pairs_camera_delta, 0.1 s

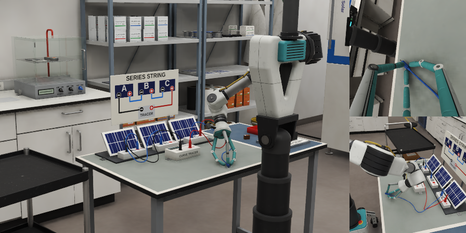R 231 206 2200, 9 84 -53, -10 54 84, 17, tips 0 -17 199, 13 3 198, -13 3 198. Base. Camera 687, 1 -98 -22

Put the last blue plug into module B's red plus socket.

position x=+1 y=+4 z=+0 rotation rx=+0.0 ry=+0.0 rz=-0.1 grip=-11 index index_x=-20 index_y=-5 index_z=-5 middle middle_x=+21 middle_y=-5 middle_z=-6 | base forward=+0 left=+0 turn_left=+0.0
